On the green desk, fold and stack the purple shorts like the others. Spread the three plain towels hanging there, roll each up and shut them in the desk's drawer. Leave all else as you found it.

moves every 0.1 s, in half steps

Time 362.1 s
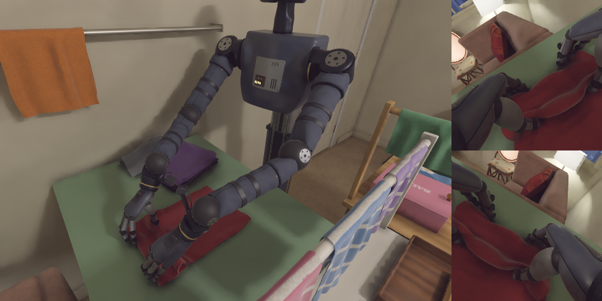C532 R441657374518597483431500428065t516513627i520590628m504596625r488596621l472597606e465603479 L461657352487597520583500556063t516485626i521410628m504403626r488403622l472405607e554596396

R495502497t500503499m500498500r500498500l500498501 L495500495500500498500t500497499i500502499m500502500r500503500l500501500
R495500497t500504499i500497499m500497500r500496500l500498501 L497500495t500497499i500503499m500503500r500504500
R495502497t500505499i500496499m500496500r499496500l500498501 L495500497t500496499i500503499m500504500r500504500l500501501
R495502497t500505499i500495499m500495500r499495500l500497501 L495500497t500491497i500509498m500510499r500510500l500506501
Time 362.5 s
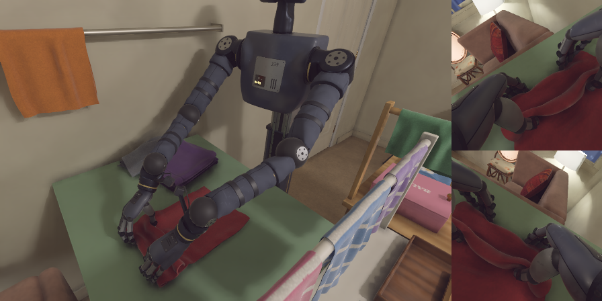C532 R440658373517597483431500428057t516517626i520586627m504592625r488592621l472593608e465602478 L460657351488597521583499556055t516481625i521413627m504407626r488408622l472408608e552594396

R495500495t500509498i500492499m500492500r499492500l500492502 L495500495t500490497i500510498m500510499r500510500l500507501
R495500495t500510497i500490498m500490499r500489500l500490501 Li500509498m500509499r500510500l500509501
R495500497t500511497i500490498m500490499r500489500l500490500 L497500497i500506500m500508500r500510500l500509500
R497500497t500505498i500493499m500491499r500489500l500490500 L495500497t500500501i500503500r500509500l500508500
